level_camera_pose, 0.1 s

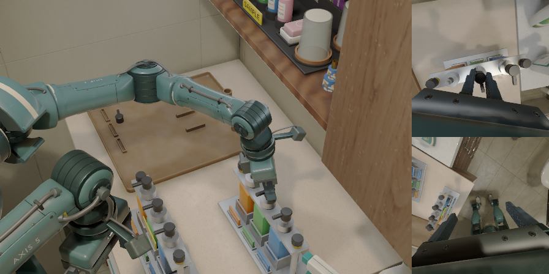R -165 709 471, 0 100 0, -39 0 -92, 110. L 125 891 800, 23 97 0, 0 0 -100, 23. Base. Camera 1063, -1 67 74, 100 2 0
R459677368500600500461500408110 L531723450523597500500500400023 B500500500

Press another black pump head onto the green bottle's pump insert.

R460677368500600500461500408110 L531728450521598501500501400014
